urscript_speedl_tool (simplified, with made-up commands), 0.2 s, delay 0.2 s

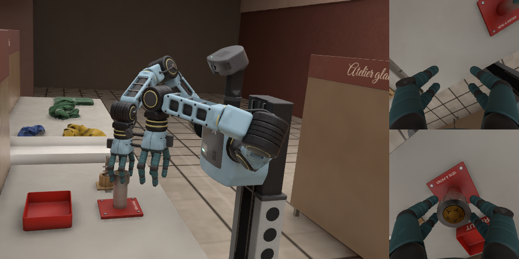R -213 455 1243, 0 100 1, -18 1 -98, 55, tips 19 -36 131, 19 36 131, -19 36 131, -19 -36 131. L -85 369 1025, 0 100 0, 26 0 97, 56, tips 19 36 131, 19 -36 132, -19 -36 132, -19 36 131. Base. Camera 580, 2 22 98, 100 -8 0

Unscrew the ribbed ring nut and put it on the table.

right: speedl(in_tool([-0.002, 0.000, 0.001, 0.00, 0.00, 0.00]), a=5)
right: rq_move(129)
right: set_thumb([0.000, 0.000, 0.000])
right: set_index([0.000, 0.000, 0.000])
right: set_middle([0.000, 0.000, 0.000])
right: set_ring([0.000, 0.000, 0.000])
left: speedl(in_tool([0.003, 0.001, 0.000, 0.00, 0.00, 0.00]), a=5)
left: rq_move(126)
left: set_thumb([0.000, 0.000, 0.000])
left: set_index([0.000, 0.000, 0.000])
left: set_middle([0.000, 0.000, 0.000])
left: set_ring([0.000, 0.000, 0.000])
set_base([0.000, 0.000, 0.00])
